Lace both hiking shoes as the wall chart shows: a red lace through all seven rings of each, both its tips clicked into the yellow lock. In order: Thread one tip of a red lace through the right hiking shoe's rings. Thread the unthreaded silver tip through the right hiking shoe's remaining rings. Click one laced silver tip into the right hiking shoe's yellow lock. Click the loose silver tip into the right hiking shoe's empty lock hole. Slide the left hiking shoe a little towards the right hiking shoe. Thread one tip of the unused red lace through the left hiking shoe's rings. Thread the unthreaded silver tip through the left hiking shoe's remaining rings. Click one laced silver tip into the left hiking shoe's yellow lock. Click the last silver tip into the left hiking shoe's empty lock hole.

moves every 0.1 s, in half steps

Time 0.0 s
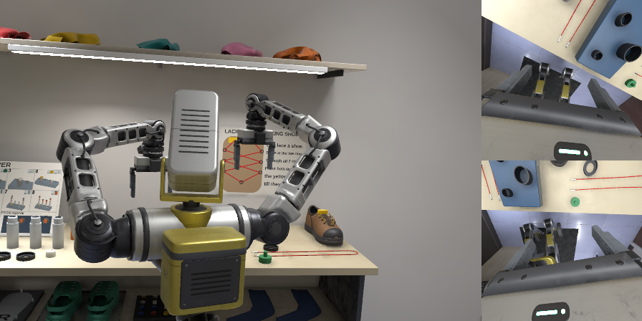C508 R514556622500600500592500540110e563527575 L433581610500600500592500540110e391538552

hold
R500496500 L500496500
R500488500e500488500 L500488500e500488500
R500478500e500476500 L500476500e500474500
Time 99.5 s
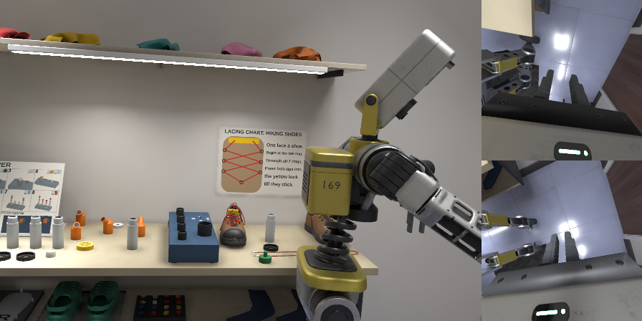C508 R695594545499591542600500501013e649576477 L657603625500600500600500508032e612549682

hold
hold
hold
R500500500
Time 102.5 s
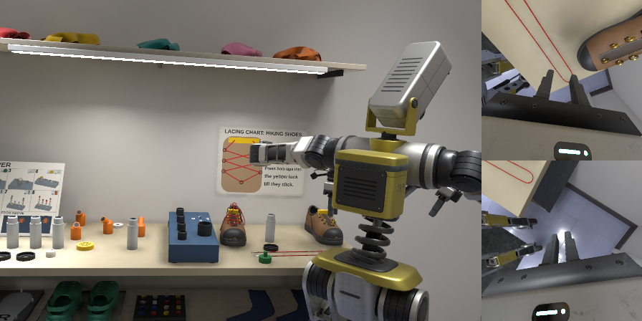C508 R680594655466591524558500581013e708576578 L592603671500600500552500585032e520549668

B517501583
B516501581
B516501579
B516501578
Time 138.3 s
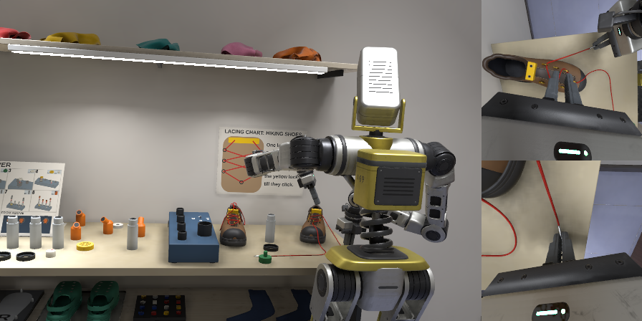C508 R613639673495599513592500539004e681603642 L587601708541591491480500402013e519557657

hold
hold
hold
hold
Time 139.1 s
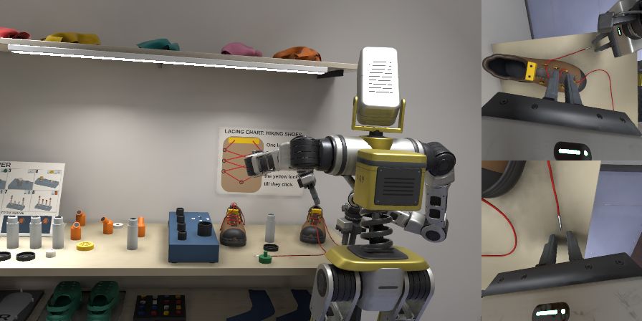C508 R613639673495599513592500539020e681603642 L587601708541591491480500402013e519557657

hold
hold
hold
hold
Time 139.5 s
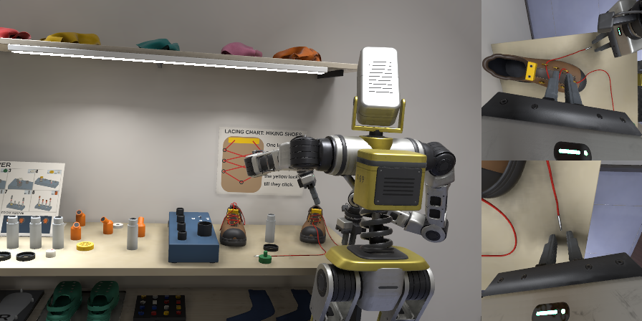C508 R613639673495599513592500539020e681603642 L587601708541591491480500402013e519557657

hold
hold
hold
hold
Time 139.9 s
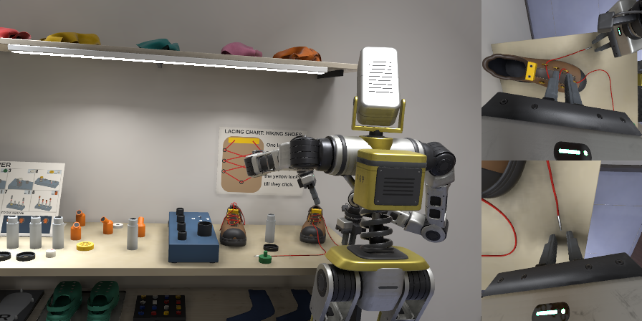C508 R613639673495599513592500539020e681603642 L587601708541591491480500402013e519557657

hold
hold
hold
hold
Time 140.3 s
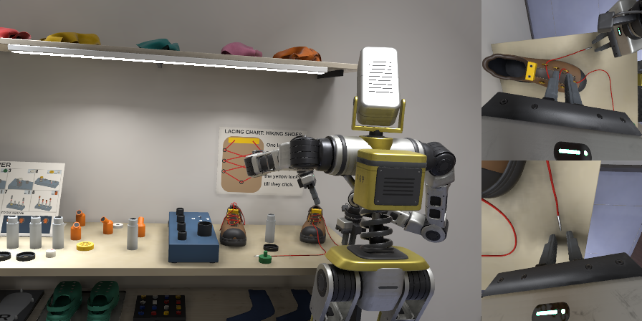C508 R613639673495599513592500539020e681603642 L587601708541591491480500402013e519557657

hold
hold
hold
hold
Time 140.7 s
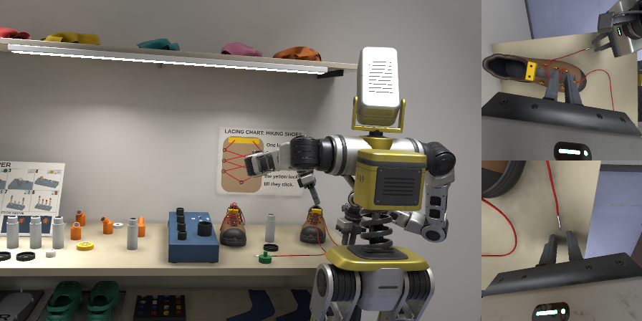C508 R613639673495599513592500539020e681603642 L587601708541591491480500402013e519557657

hold
hold
hold
hold
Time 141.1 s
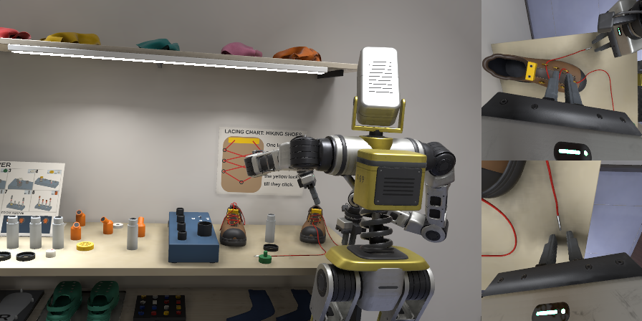C508 R613639673495599513592500539020e681603642 L587601708541591491480500402013e519557657

hold
hold
hold
hold
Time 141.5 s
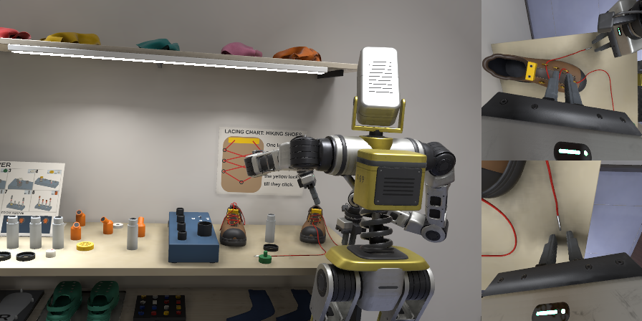C508 R613639673495599513592500539020e681603642 L587601708541591491480500402013e519557657

hold
hold
hold
hold
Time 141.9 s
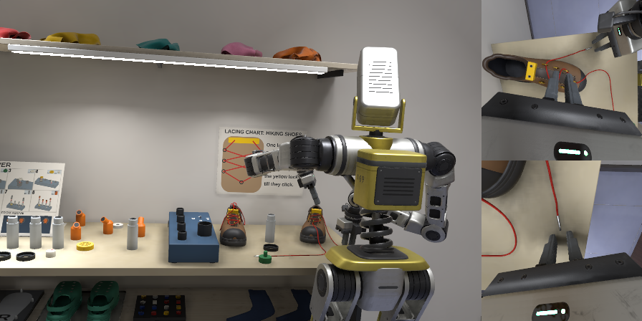C508 R613639673495599513592500539020e681603642 L587601708541591491480500402013e519557657

hold
hold
hold
hold
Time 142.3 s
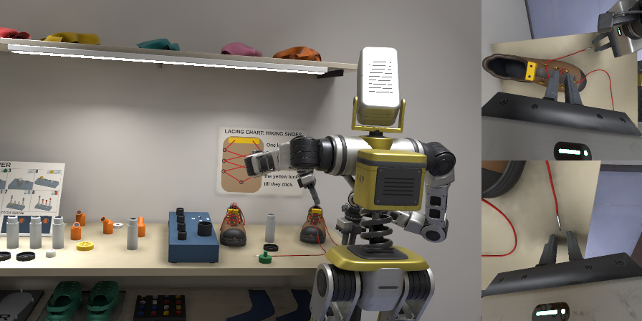C508 R613639673495599513592500539020e681603642 L587601708541591491480500402013e519557657

hold
hold
hold
hold
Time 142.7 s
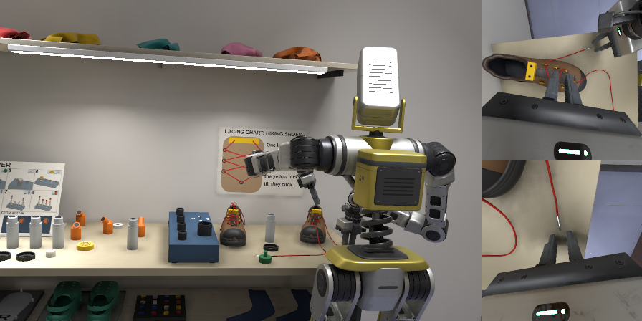C508 R613639673495599513592500539020e681603642 L587601708541591491480500402013e519557657

hold
hold
R498458501501494502500 L469502468499498506519
R497414505504486502500e495482535 L439502439502494512500e428492458
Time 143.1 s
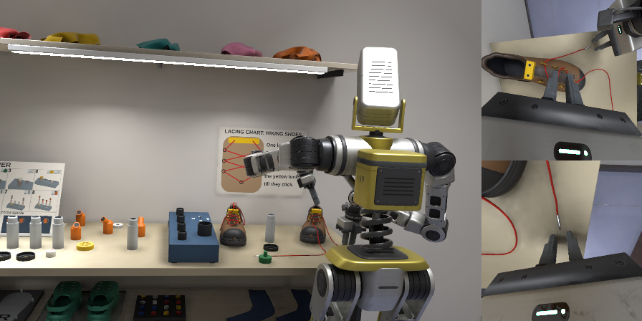C508 R613638673495599513592500540020e681602643 L587601707541591491480500402015e516557655

R494398505504484502500e499464562 L424502427503492513500
R495402504504484502500e504448579 L425502429501492514500
R496408508504484502500e505436583 L428504429498494514500
R490414516504482502493e502428580 L428502429500494513500
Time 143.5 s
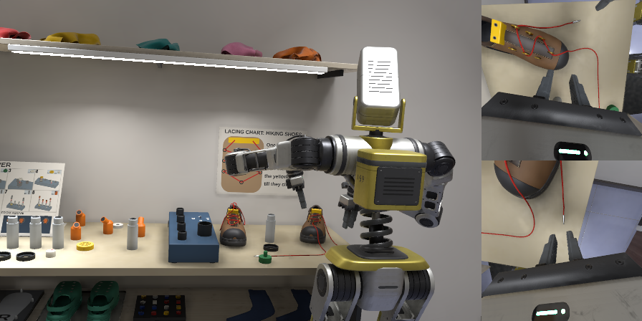C508 R611613675490598516585500552020e681591659 L569602690530595495486499401032e499555643

R477434532505472506500e504426569 L428502429500494513500
R462456548507462509500e509428557 L428504429501494514500
R450476566507454512500e505440542 L427504431501492514500
R442488577508450514500e493462526 L427502431500492513500
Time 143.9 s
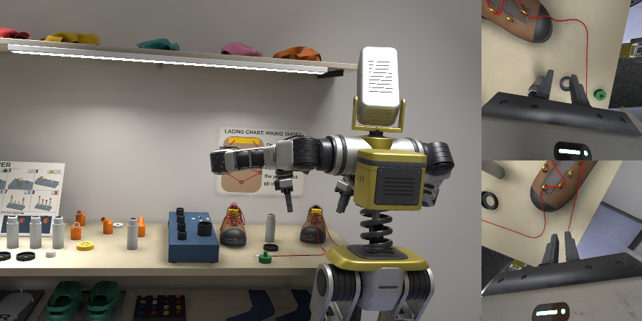C508 R605603683482597517571501570013e681576672 L555602676522598498491500400032e487551627

R438496580510448515500e482478519 L428502429498494514500
R437496581510446515500 L428502429498494514500
R437496581511448514500 L428502429501494514500
R441496573511452514500 L429502431501492514500
